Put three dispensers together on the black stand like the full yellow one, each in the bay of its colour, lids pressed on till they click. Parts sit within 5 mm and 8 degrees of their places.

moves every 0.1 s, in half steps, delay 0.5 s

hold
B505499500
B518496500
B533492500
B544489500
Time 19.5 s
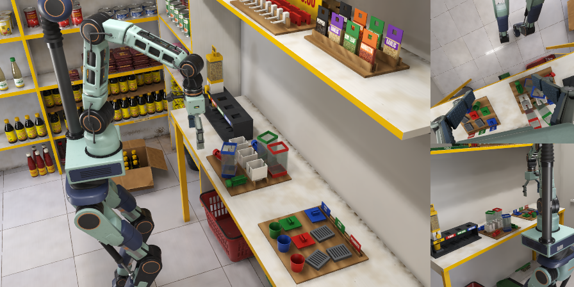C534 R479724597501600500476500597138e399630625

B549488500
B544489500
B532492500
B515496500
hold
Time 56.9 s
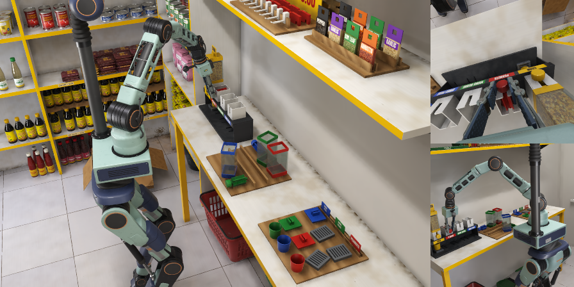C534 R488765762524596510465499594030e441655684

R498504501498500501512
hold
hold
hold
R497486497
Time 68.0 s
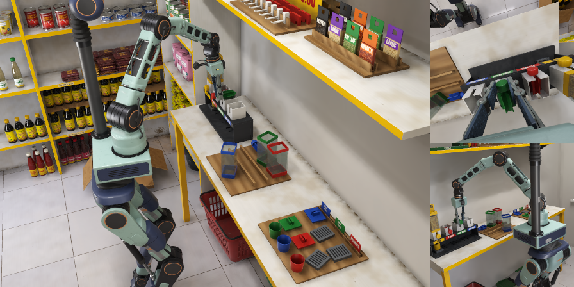C534 R498756740512599505465500594030e441648675

R500512500
R500508500
hold
hold
R500500500498500501500
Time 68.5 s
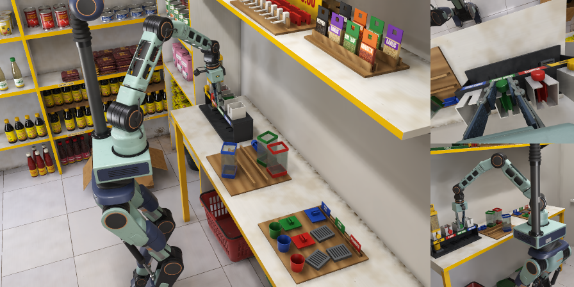C534 R498764741512599505465500594030e443651678

hold
hold
R502500499500500500512
hold
hold
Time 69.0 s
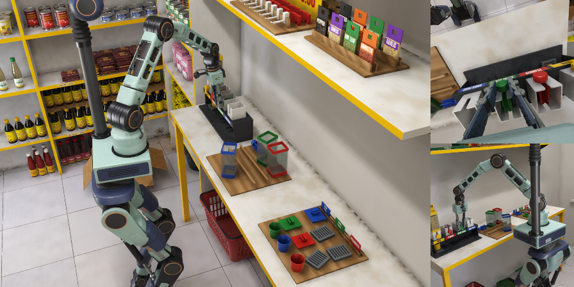C534 R498767741513599506465499593030e443651678

hold
R497486500
R494462500
R493446498500504500500
R499446496499512498500
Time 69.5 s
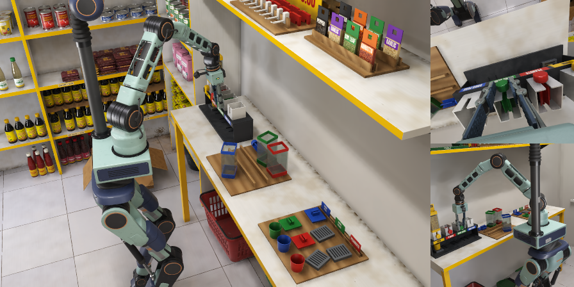C534 R498767740512599505465500594041e443651678

R514456491497522497508
R530466483496530498500
R546472474496536498500
R555480469496538498500
R560486468493538498500
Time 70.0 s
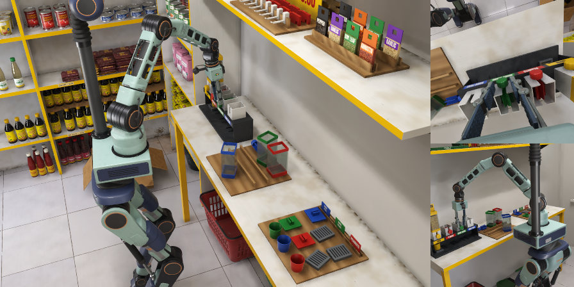C534 R497760740512599505466500594042e441649676

R560492468493536498500
R561496467494536500500
R560498465496538498500
R558504467496538498500
R554508465494538500500
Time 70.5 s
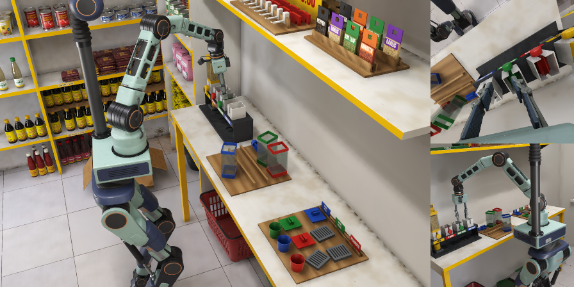C534 R506750735515599498493503600050e441649676

R552516462494536500500
R545522460494536500500
R539530457496538501500
R534538456496538501500
R530544454496536501500
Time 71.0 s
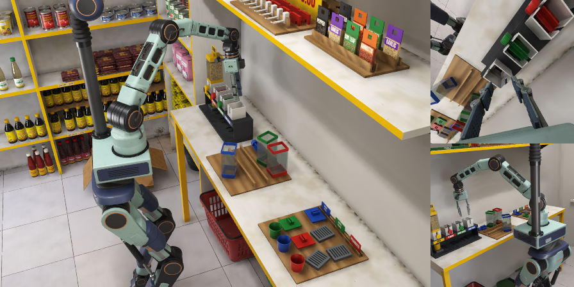C534 R522749726512599488528508596050e449656680

R524548454494536502500
R521552454494538502500
R520558452496538501500
R516560457497536503500
R513564460497536503500
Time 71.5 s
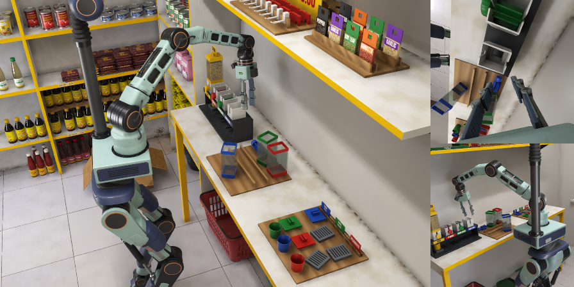C534 R533756714505598480559513579050e458665682

R511560470497532503500
R506548482498524501500
R501532492498516501500
hold
hold
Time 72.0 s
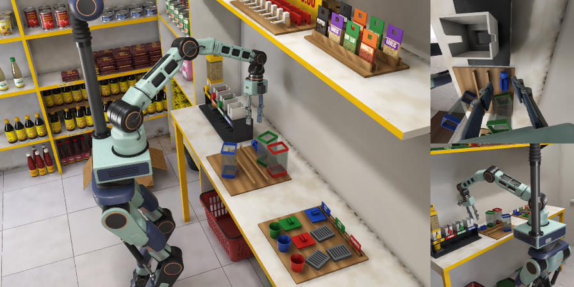C534 R539771702495597476583518554050e468676682

R500500500
hold
R498510501
R494526502503502500500
R494540502
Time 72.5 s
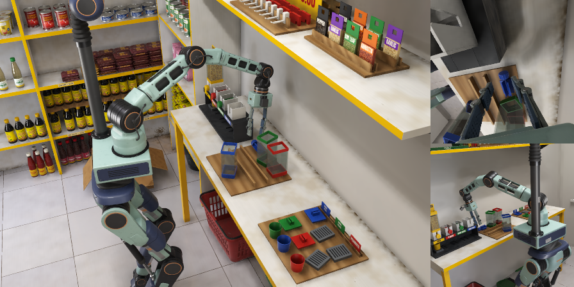C534 R540782697488596476591520536050e473684682

R498546501501500502500
R500542500
R502532499
R500520500
hold
